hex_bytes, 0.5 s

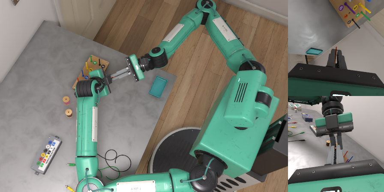R -22 1270 607, -90 22 -37, -43 -47 77, 4. L -43 1301 616, 36 73 58, -34 -48 81, 7. Camera 1457, 8 92 38, 100 -8 0

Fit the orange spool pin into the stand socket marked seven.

7CB8477708027BC873FFF8697EE750804820814CD2
